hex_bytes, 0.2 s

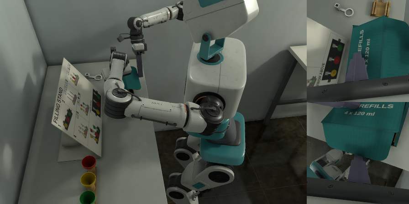R -65 892 1077, 8 91 -41, -18 42 89, 0. L -195 901 1010, -20 90 40, 89 1 45, 0. Base. Camera 1041, 0 71 70, 100 0 0

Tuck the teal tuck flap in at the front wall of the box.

85285188D8017FA7EFFFF802808812800800800FFF800800800
